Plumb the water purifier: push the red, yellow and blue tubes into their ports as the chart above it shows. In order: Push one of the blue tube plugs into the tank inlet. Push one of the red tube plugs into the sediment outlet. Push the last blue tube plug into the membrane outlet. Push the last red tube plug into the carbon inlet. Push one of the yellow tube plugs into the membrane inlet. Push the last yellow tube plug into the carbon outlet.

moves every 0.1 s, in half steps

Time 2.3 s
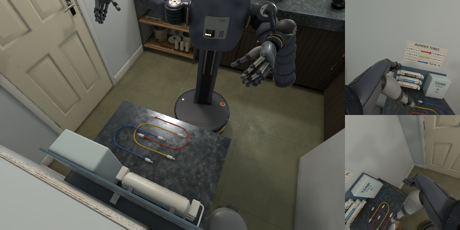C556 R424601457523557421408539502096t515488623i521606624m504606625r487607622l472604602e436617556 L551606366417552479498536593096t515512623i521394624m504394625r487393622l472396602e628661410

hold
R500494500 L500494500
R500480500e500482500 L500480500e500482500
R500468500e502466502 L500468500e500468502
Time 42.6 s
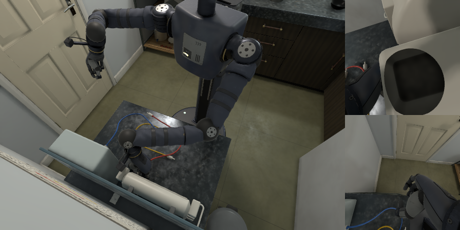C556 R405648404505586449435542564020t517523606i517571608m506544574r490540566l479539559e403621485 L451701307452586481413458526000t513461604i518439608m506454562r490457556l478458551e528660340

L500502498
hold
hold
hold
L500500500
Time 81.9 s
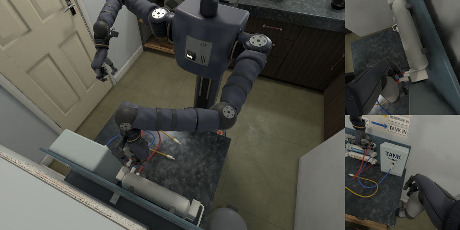C556 R418655412531591472449491415020t516522606i517571608m506544574r490540566l479539559e426611525 L452663309441580489420443519001t516465606i518443608m507455563r490456556l478458551e536627334

L491500483508488497500
L490500479508488497500
L488500475508488497500
L488500475506490498500t507475481i507528478
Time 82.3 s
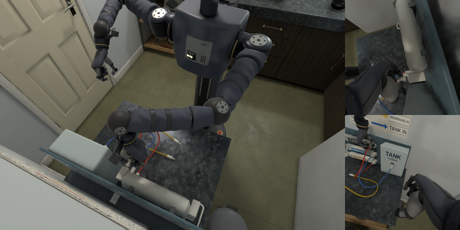C556 R418655412531591472449491415020t516522606i517571608m506544574r490540566l479539559e426611525 L451663307444582488417444509000t513463605i518441607m507455563r490456556l478458551e531625337

L490498477
L491496481
L491494483e490482507
L493494482t509477484i507530478e490476503
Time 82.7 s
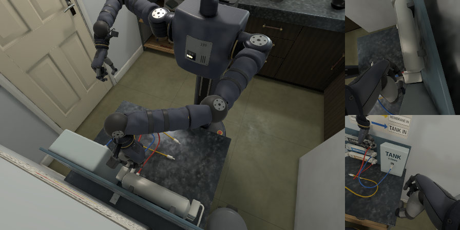C556 R418655412531591472449491415020t516522606i517571608m506544574r490540566l479539559e426611525 L450663306444582488417445508000t512461603i518440608m507455563r490456556l478458551e529623339

Le492486503
L497494488496504500500
L500496494492510503500
L504500498490514505500e531500480
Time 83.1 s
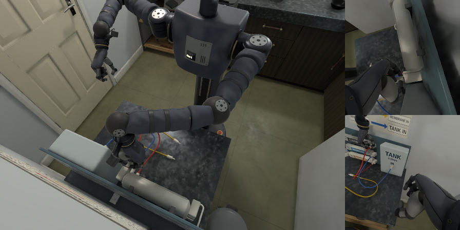C556 R418655411531591472449491415020t516522606i517571608m506544574r490540566l479539559e426611525 L450663306442581488418444514000t513461604i518439608m507455563r490456556l478458551e530623337

L508502499490516505500
L508500499492514503500
hold
Lt508477482
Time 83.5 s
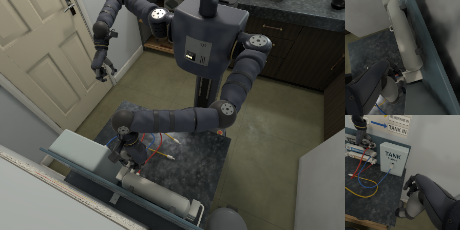C556 R418655411531591472448491415020t516522606i517571608m506544574r490540566l479539559e426611525 L451663306440579489421443522000t514462604i518440608m507455563r490456556l478458551e535624334

hold
hold
hold
hold
Lt504487492i503517491
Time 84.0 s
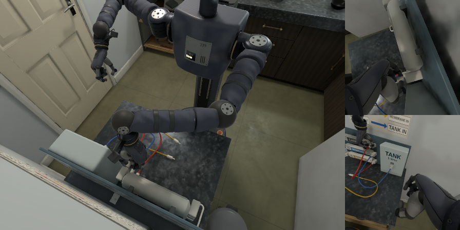C556 R418655411531591472449491415020t516522606i517571608m506544574r490540566l479539559e426611525 L451663306440579489421443522000t514462604i518440608m507455563r490456556l478458551e535624334

Lt500499500i500501500
Lt500501500i500498500
Lt500502500i499497499
Lt501503501i500497499
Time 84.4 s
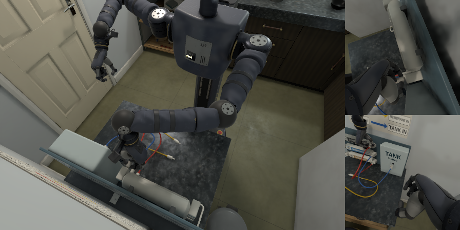C556 R418655411531591472449491415020t516522606i517571608m506544574r490540566l479539559e426611525 L451663306440579489421443522004t513465605i518437608m507455563r490456556l478458551e535624334

Lt501508500i499494499m500501503r500501502l500501501
Lt503510502m500500506r500502506l501503503
Lt503507501i499497500m500500506r500501504l501503504
Lt503502501m499500506r500503504l500501504
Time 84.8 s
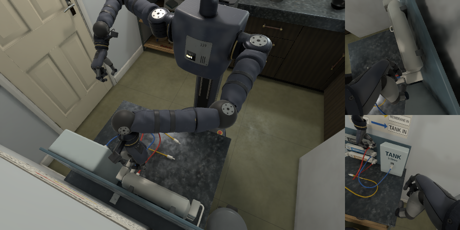C556 R418655411531591472449491415020t516522606i517571608m506544574r490540566l479539559e426611525 L451663306440579489421443522015t516474606i517432608m507456569r490458561l479461554e535624334

Lm499501505r500502504l500501503
L502500506498504502500m500501504r500501504
L507500516494508502500m500500503l500500502
L510500521494510502500r500500502l501500502
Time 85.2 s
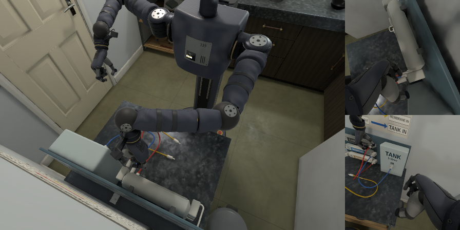C556 R418655411531591472449491415020t516522606i517571608m506544574r490540566l479539559e426611525 L452663308439578489422443527014t517473606i517433608m506457574r490460565l478461557e538625333

L510500523494512504500
L509500519494510504500r500500501l501500502
L507500514496506502500
L502500506
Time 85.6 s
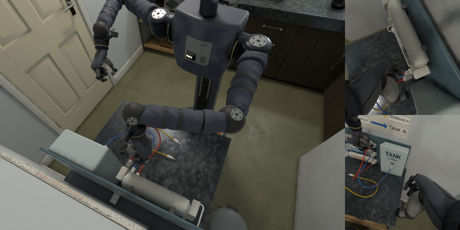C556 R418655411531591472449491415020t516522606i517571608m506544574r490540566l479539559e426611525 L454663312436576490426442533014t517473606i517433608m506456574r490460566l479461559e542627331

hold
hold
Lt501495500i501505500
hold
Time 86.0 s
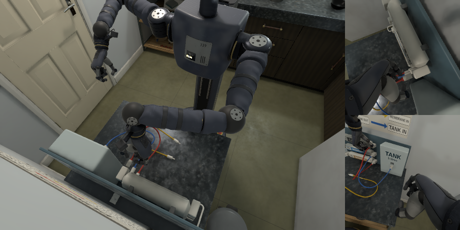C556 R418655411531591472449491415020t516522606i517571608m506544574r490540566l479539559e426611525 L453663312436576490426442533011t517471607i518435608m506456574r490460566l479461559e542627331

Lt500496500i500505500
Lt500498500i501505500
Li501505500
Lt500499500i501506500
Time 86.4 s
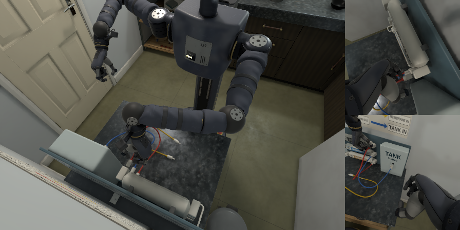C556 R418655411531591472449491415020t516522606i517571608m506544574r490540566l479539559e426611525 L454663312436576490426442533005t518468607i519440608m506456574r490460566l479461559e542627331

Lt500498500i500503500
Lt500497500i500500499
Lt500496500
Lt500496500i500499499
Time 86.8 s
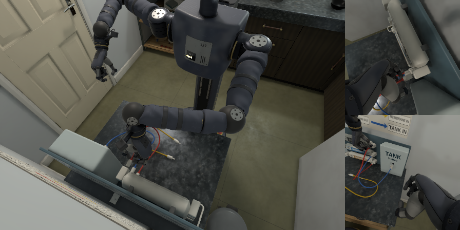C556 R418655411531591472449491415020t516522606i517571608m506544574r490540566l479539559e426611525 L454663312436576490426442533001t518465607i519441608m506456574r490460566l479461559e542627331

hold
Lt500502500i500501500
Lt501493495i502510495m500500498r500500498l500500499
Lt502487491i503515491m500500497r500500497l500500497
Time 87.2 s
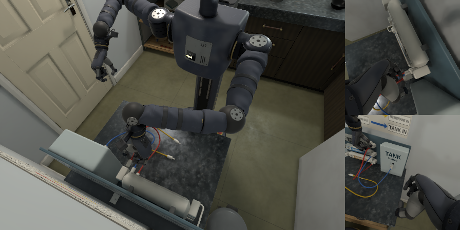C556 R418655411531591472449491415020t516522606i517571608m506544574r490540566l479539559e426611525 L454663312436576490426442533000t518464606i519441608m506456573r490460565l479461559e542627331

L500500498i502513492m500500497
L497500492i503514492m500500497r500500497
L493498486502496498500t502485491i503515491m500500497r500500497l501499498
L493498480506492498500t503483489i504517489m500500497l501499498
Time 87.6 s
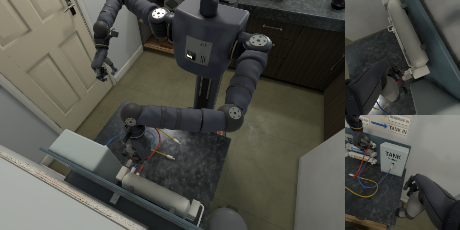C556 R418655412531591472449491415020t516522606i517571608m506544574r490540566l479539559e426611525 L453663312437577491424443531000t517463605i518442607m506456569r490460561l479460555e541626332

L490498475508488497500t504480487i505520487m500500497r500500497l501499498
L488498471508486497500t504478485i505522484m500500497l500500498
L488498467506486498500t505476482i506525481m500500497r500499497l500500498
L487498463506488498500t507474479i507527478m500500497l500500498
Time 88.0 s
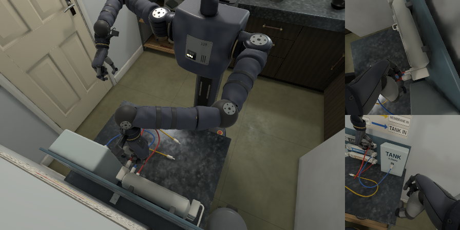C556 R419655412530591472449491415020t516522606i517571608m506544574r490540566l479539559e426611525 L452663310440580490420443520000t515461605i518441607m506456566r490459559l479460553e536625334

L485498463506490498500t507474479m500500497r500499498l500499498
L487496465i507528479m500499498r499499498
L489496463500496500500t508476481i507529480m500499498
L489498463
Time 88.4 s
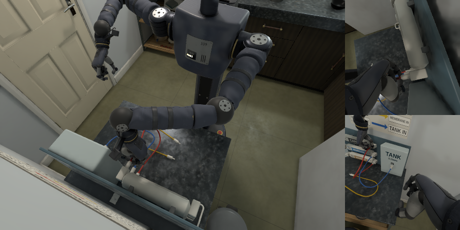C556 R419655413530591471449490415020t516522606i517571608m506544574r490540566l479539559e426611525 L451663310442581489419444515000t513457604i518438607m506455563r490458556l478459551e533624336

Lr500498499l500499499
L491500463
L494500468496506502500
L500502478490512505500
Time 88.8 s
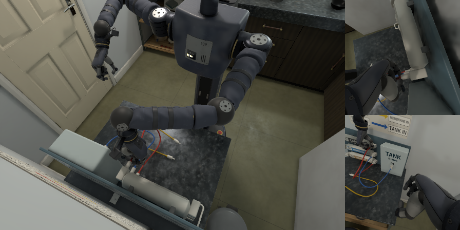C556 R418655413530591471449490415020t516522606i517571608m506544574r490540566l479539559e426611525 L451663310441580489420443518000t514456604i518438607m506455562r490457556l478458550e533624336

L505502488488518505500
L510502497488522505500
L512502501490518505500e535498481
L510500503494512502500e523496488
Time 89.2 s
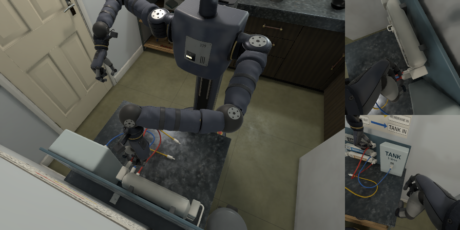C556 R418656411531591472449491415020t516522606i517571608m506544574r490540566l479539559e426611525 L452663310437577490425442532000t516458605i518440607m506455562r490457556l478458550e540626332

L508498503
L504498500500500500500t506476479i507529479
L504498498
hold
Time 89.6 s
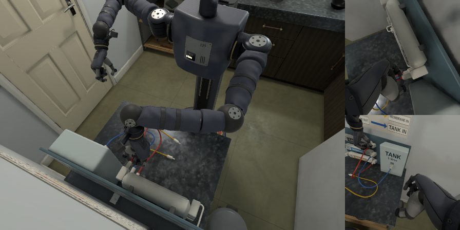C556 R418655411531591472449491415020t516522606i517571608m506544574r490540566l479539559e426611525 L452663310437577490425442533000t516458605i518440607m506455562r490457556l478458550e541626331

hold
hold
Lt505479482i506527482m500500501r500500501l500500501
Lt503492492i503513492m500501505r500501502l501502502
Lt501512500i499495499m500501506r500502505l501503505
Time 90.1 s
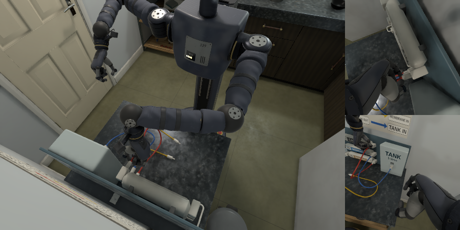C556 R418655411531591472449491415020t516522606i517571608m506544574r490540566l479539559e426611525 L453664310437577490425442533000t516460605i519441607m506455564r490457557l478458551e541626331

L502496500500500500500t500517501i498488500m500502508r500503508l501502508
Lt499518502i496485501m500501508l500501506
Li497490501m500500506l500500504
Lt500504500i499497500r500500502
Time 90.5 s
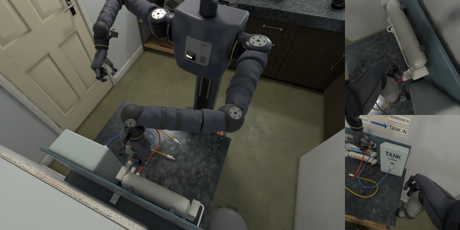C556 R418655411531591472449491415020t516522606i517571608m506544574r490540566l479539559e426611525 L453663310437577490425442533021t516478607i517428608m506457573r490460564l478461559e541626331

Li500501500r500500502
hold
Lt500499500
hold
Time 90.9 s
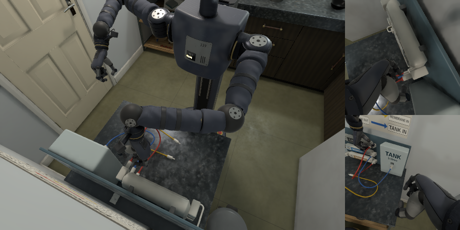C556 R418655411531591472449491415020t516522606i517571608m506544574r490540566l479539559e426611525 L453663310437577490425442533020t517478606i517429607m506456574r490460566l478461559e541626331

hold
L502500500
L502500502
L504496504
L510488505
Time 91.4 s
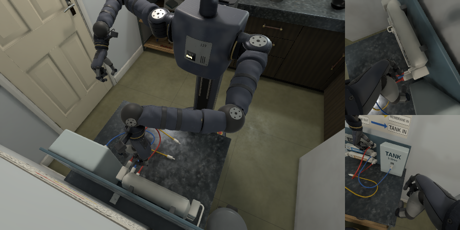C556 R418655411531591472449491415020t516522606i517571608m506544574r490540566l479539559e426611525 L454663311437577490425442533020t517477606i517429607m506456574r490460566l478461559e541626331

L521478512
L532466522
L539456533500508500500
L542448547500520500500
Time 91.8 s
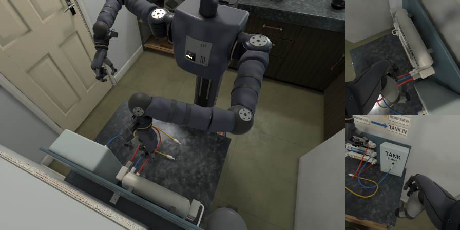C556 R418655411531591472449491415020t516522606i517571608m506544574r490540566l479539559e426611525 L461654317436577493427442536020t517477606i517429607m506456574r490460566l478461559e547624329

L540448553500532500500
L534454552500544500500
L528458548502544500500e535482489
L521462547502536500500e527464492
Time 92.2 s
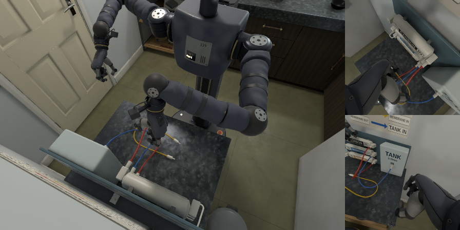C556 R418655411531591472449491415020t516522606i517571608m506544574r490540566l479539559e426611525 L468644329437576512441442556020t517477606i517429608m506456574r490460566l478461559e556621326

Re500502500 L517468545500526498500e520460495
L513474541500514498500e514468497
L508482531e508472499
L506486522e508476499
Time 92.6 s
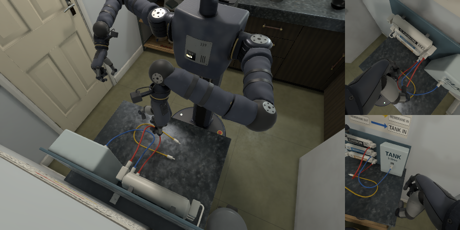C556 R418655411531591472449491415020t516522606i517571608m506544574r490540566l479539559e426610525 L471639337439577518446443561020t517477606i517429608m506456574r490460566l478461559e559613325

L505492514e506486500
L502494506e504492500
L500498502e502496500
hold
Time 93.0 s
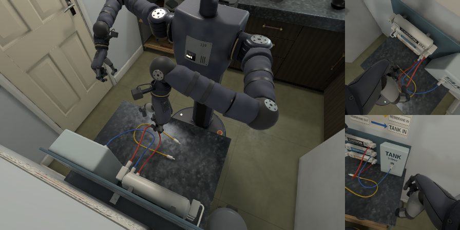C556 R418655411531591472449491415020t516522606i517571608m506544574r490540566l479539559e426611525 L471638338439577518445443561020t517477606i517429607m506456574r490460566l478461559e559610325

hold
hold
R500496500 L500496500
R500484500e500486500 L500484502e500486500
R500470500e500468500 L500468502e502470500
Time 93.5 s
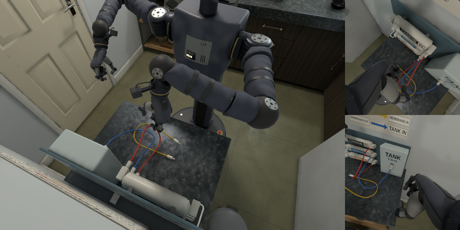C556 R418653411531591472449491415020t516522606i517571608m506544574r490540566l479539559e426610525 L471636338439577518445443561020t517477606i517429608m506456574r490460566l478461559e559609325

R502456500e500462500 L502456500e500460500
R502452500e500464500 L502454500e500458500
R502458500e500464500 L500458500e500462500
R500464500e500464500 L500462500e500464500
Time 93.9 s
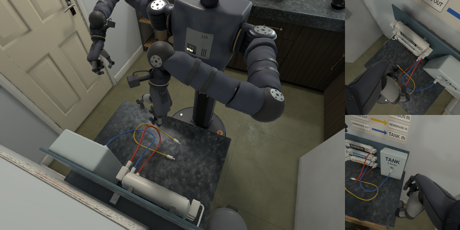C556 R418643411531591472449491415020t516522606i517571608m506544574r490540566l479539559e426602525 L471626339439577518446443561020t517477606i517429608m506456574r490460566l478461559e559600325

R500464500e500464500 L500464500e502464500
R500464500e500464500 L500466500e502464500
R500466500e500464500 L500466500e502466500
R500470500e500468500 L500468500e502472498
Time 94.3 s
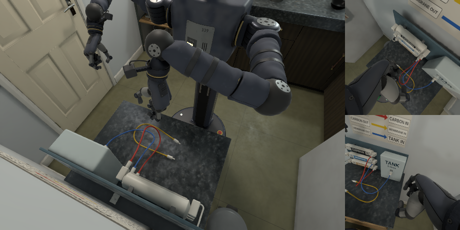C556 R418635411531591472449491415020t516522606i517571608m506544574r490540566l479539559e426594525 L471618338439577518445443561020t517477606i517429608m506456574r490460566l478461559e559592325

R500466500e500464500 L500466500e502468498
R500470500e500458500 L500472500e504464498
R500484500e500470500 L502484500e504476498
hold
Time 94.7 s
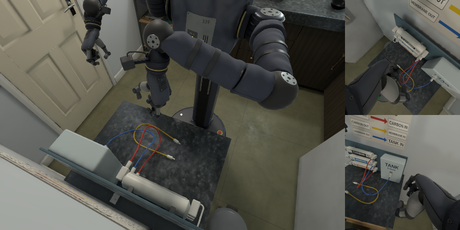C556 R418630411531591472449491415020t516522606i517571608m506544574r490540566l479539559e426586525 L471613339439577518445443561020t517477606i517429608m506456574r490460566l478461559e559585325

L500500500
R500498500
hold
hold
B500500503
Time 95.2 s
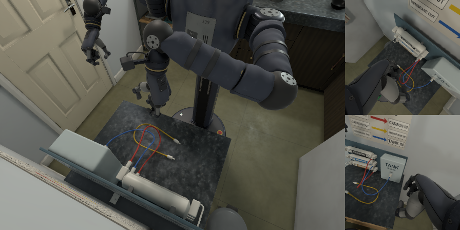C556 R418630411531591472449491415020t516522606i517571608m506544574r490540566l479539559e426586525 L471613338439577518445443561020t517477606i517429608m506456574r490460566l478461559e559586325

B500500512
B500500525
R502500496 B500500538
L504500496 B500500548
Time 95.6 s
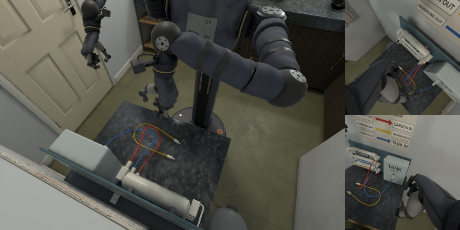C556 R420630403533591474454491411020t516522606i517571608m506544574r490540566l479539559e421586517 L479613334438577513441443557020t517477606i517429608m506456574r490460566l478461559e567585327

B500500557
B500500564
R502498500 L504498500 B500500570
B500500573
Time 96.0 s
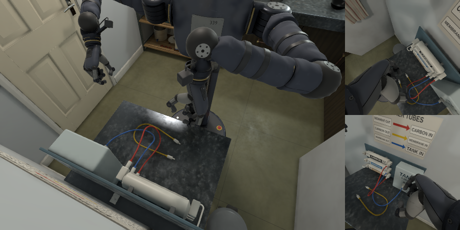C556 R432630381537591481472491404020t516522606i517571608m506544574r490540566l479539559e410586493 L502613325436577501431443545020t517477606i517429608m506456574r490460566l478461559e591585335

B500500575
R502500500 B500500575
B500500573
L500500502 B500500568
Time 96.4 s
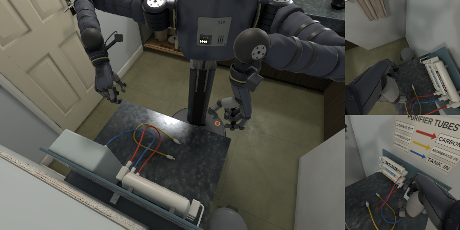C556 R451630358540591490495491401020t516522606i517571608m506544574r490540566l479539559e403586463 L532613320438577487423443528020t517477606i517429608m506456574r490460566l478461559e616585350

B500500562
B500500554
L498500500 B500500544
B500500533
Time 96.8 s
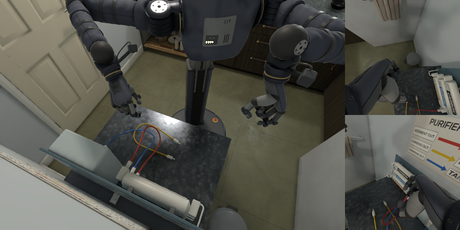C556 R468630345541591497512491401020t516522606i517571608m506544574r490540566l479539559e403586440 L554613321441577476420442515020t517477606i517429608m506456574r490460566l478461559e632586364

R498500502 B500500522
R496500502 L496498500 B500500510
hold
hold
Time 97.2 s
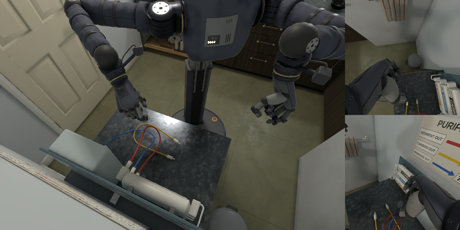C556 R472630342541591499516491402020t516522606i517571608m506544574r490540566l479539559e404586434 L559613321442577474419443511020t517477606i517429608m506456574r490460566l478461559e635585368

L498500500
hold
hold
R512502493 L510502499500504500500
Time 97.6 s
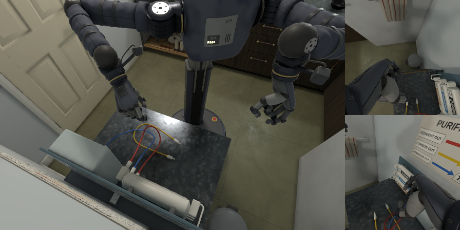C556 R471630342542591498516491402020t516522606i517571608m506544574r490540566l479539559e404586435 L559613321442577474419443511020t517477606i517429608m506456574r490460566l478461559e634585368

R521508484 L522506496498508498500
R536516473500502500500 L537512491496512496500
R551522462500504500500 L553516490496516494500
R571536453502510500500 L574520491493520490500
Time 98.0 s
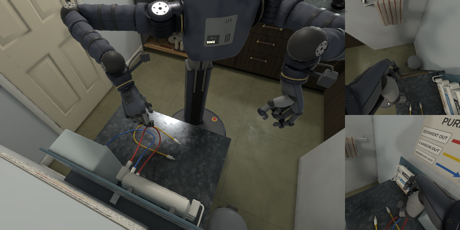C556 R479634337542591498515491401020t516522606i517571608m506544574r490540566l479539559e403588423 L566616320442578477419445520020t517477606i517429608m506456574r490460566l478461559e641588371

R581552452502518500500 L586526496491526489500
R579566462502526500500 L592530501493528488500
R573576479502532500500 L593530507493528490500e569516563
R558580496502538500500 L589530513493528490500e565512567
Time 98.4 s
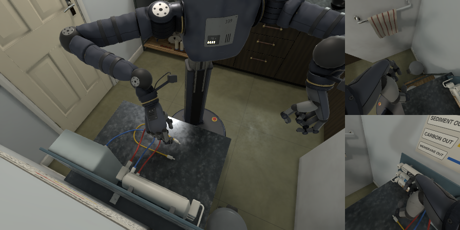C556 R495648328541591493497494400020t516522606i517571608m506544574r490540566l479539559e407597398 L586622320444581484421453540020t517477606i517429607m506456574r490460566l478461559e656592383

R543584511504542498500 L588530522493528488500
R530586524504544498500 L586530528495528488500
R519586535502544498500e540566451 L583530532495528490500
R507588544502542498500e538566467 L579532536493530490500
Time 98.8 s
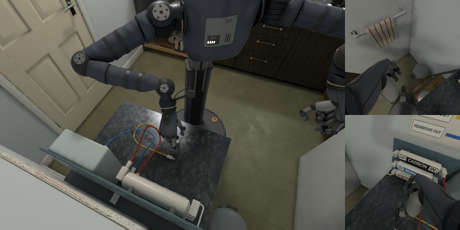C556 R503667332539591483465497406020t516522606i517571608m506544574r490540566l479539559e415611384 L606629325448585492428462558020t517477606i517429608m506456574r490460566l478461559e668595400

R498588550502540496500e537566481 L577536542493530490500
R488590555502536496500 L572536551493530492500
R482588557502532498500 L566536555491530493500
R478580554502522500500 L559536560489530493500
